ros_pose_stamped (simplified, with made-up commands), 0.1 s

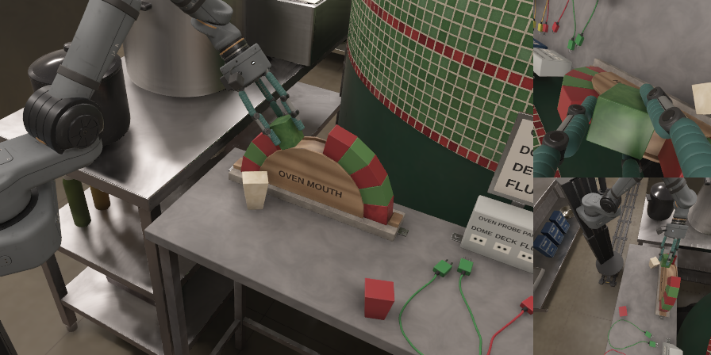R 661 93 220, 42 -51 -76, -91 -25 -33, 57. Base. Camera 243 -755 819, 32 72 -62, 92 -38 3
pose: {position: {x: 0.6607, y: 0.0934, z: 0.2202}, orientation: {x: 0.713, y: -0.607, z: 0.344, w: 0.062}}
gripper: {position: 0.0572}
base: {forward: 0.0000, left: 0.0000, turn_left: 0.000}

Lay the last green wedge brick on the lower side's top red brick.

pose: {position: {x: 0.6718, y: 0.1363, z: 0.2113}, orientation: {x: 0.715, y: -0.605, z: 0.345, w: 0.059}}
gripper: {position: 0.0464}
base: {forward: 0.0001, left: -0.0001, turn_left: 0.000}
